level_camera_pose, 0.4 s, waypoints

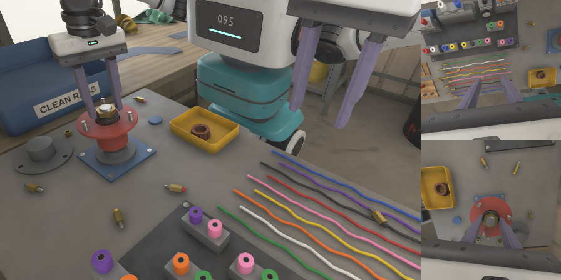R -228 334 535, 0 100 0, -79 0 -62, 49. L 157 208 338, 0 100 0, -78 0 63, 56. Base. Camera 1326, 1 62 79, 100 -2 0
R443584384500600500421500438049 L539552334500600500422500563056 B500500500

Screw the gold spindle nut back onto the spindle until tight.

R443584384500600500421500438000 L539552335
